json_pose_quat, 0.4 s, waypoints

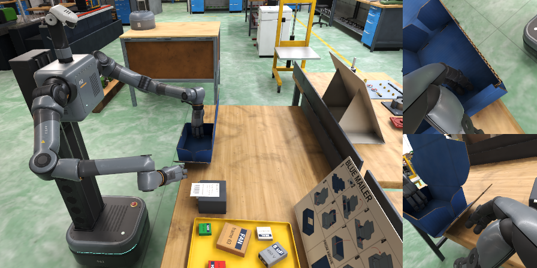R 536 -239 69, -23 76 -60, 96 29 0, 53, tips 17 12 124, 27 82 125, 6 82 124, -16 82 121. L 610 162 35, 6 37 -93, 0 93 37, 77, tips 17 2 124, 28 -90 125, 6 -94 125, -17 -95 121. Base. Camera 764 -1158 843, -8 84 -53, 100 8 -4
{"right": {"position": [0.536, -0.239, 0.069], "rotation": [0.358, -0.534, -0.719, -0.266], "gripper": 0.053, "thumb": [0.017, 0.012, 0.124], "index": [0.027, 0.082, 0.125], "middle": [0.006, 0.082, 0.124], "ring": [-0.016, 0.082, 0.121]}, "left": {"position": [0.610, 0.162, 0.035], "rotation": [0.028, 0.006, 0.982, 0.187], "gripper": 0.077, "thumb": [0.017, 0.002, 0.124], "index": [0.028, -0.090, 0.125], "middle": [0.006, -0.094, 0.125], "ring": [-0.017, -0.095, 0.121]}, "base": [0.000, 0.000, 0.000]}

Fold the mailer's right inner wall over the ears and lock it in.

{"right": {"position": [0.551, -0.225, 0.086], "rotation": [0.305, -0.455, -0.806, -0.224], "gripper": 0.054, "index": [0.027, 0.081, 0.125]}, "left": {"position": [0.610, 0.167, 0.024], "rotation": [0.028, 0.004, 0.980, 0.199], "gripper": 0.082, "thumb": [0.017, 0.001, 0.124], "index": [0.029, -0.100, 0.124], "middle": [0.006, -0.095, 0.125]}}
